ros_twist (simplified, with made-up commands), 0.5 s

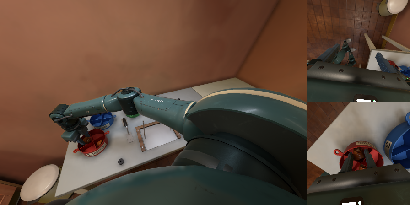R 553 11 52, 1 0 -100, 65 -76 0, 33. L 355 339 237, -1 0 -100, 86 -52 -1, 110. Base. Head -44 42. Camera 89 -58 572, 53 -52 -67, -70 -71 0

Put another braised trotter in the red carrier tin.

right_twist: {linear: {x: 0.000, y: 0.000, z: -0.033}, angular: {x: 0.00, y: 0.00, z: 0.00}}
right_gripper: {position: 0.036}
left_twist: {linear: {x: 0.000, y: 0.000, z: 0.000}, angular: {x: 0.00, y: 0.00, z: 0.00}}
left_gripper: {position: 0.110}
cmd_vel: {linear: {x: 0.000, y: 0.000}, angular: {z: 0.000}}
head: {pan: 0.00, tilt: 0.00}
